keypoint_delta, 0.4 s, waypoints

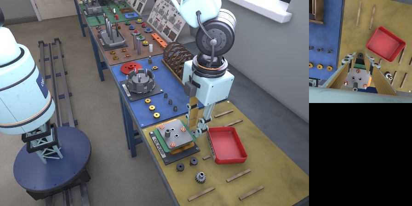R 145 535 442, 0 100 0, 44 0 -90, 35. Camera 584, 0 69 72, 100 0 0

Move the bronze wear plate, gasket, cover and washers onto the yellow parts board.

R491439496483501534518501466
